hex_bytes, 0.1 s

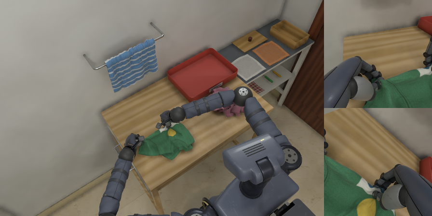R -68 1231 754, 5 99 -9, -54 10 84, 0, tips 16 46 122, 22 59 126, 4 56 124, -13 51 121, -28 53 109. L -203 1234 668, 48 82 31, 55 -1 -84, 0, tips 14 -53 118, 23 -59 126, 4 -58 126, -13 -52 122, -28 -53 109. Base. Camera 2099, -7 81 58, 100 8 0

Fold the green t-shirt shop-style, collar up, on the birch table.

805831806800800800FFF8008008008008008008008008008008008008008008007FB7DA80C7FC7ED805FFF800800800800800800800800800800800800800800800800800800
